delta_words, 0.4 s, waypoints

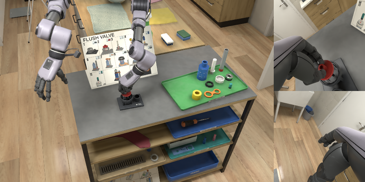R -339 758 817, 0 100 0, -52 0 -85, 96, tips 15 -12 123, 26 105 124, 5 106 125, -16 106 122, -40 102 103. L -56 970 1039, -1 100 3, 94 0 35, 9, tips 15 -36 123, 22 -62 125, 5 -57 124, -12 -42 56, -28 -39 51. Base. Camera 1916, 0 68 73, 100 0 0

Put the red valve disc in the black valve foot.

R right 0t500500500i500500500r500500500 L right 1 down 15 near 1 tipaway 2 tipleft 4 close 9t501486495i499510497m500504498r500499499l500499500 B500500500
